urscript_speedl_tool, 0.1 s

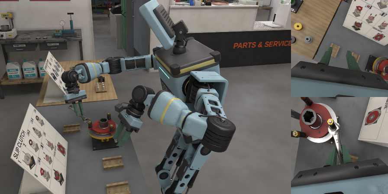R -350 708 1217, 24 93 -28, -76 0 -65, 18. L -95 601 829, -46 86 -22, -44 0 90, 45. Base. Camera 855, 1 44 90, 100 -2 0

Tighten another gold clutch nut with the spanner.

speedl(in_tool([0.032, -0.008, 0.012, 0.00, 0.00, 0.00]), a=5) # right
rq_move(254) # right
speedl(in_tool([0.000, 0.000, 0.000, 0.00, 0.00, 0.00]), a=5) # left
rq_move(151) # left
set_base([0.000, 0.000, 0.00])
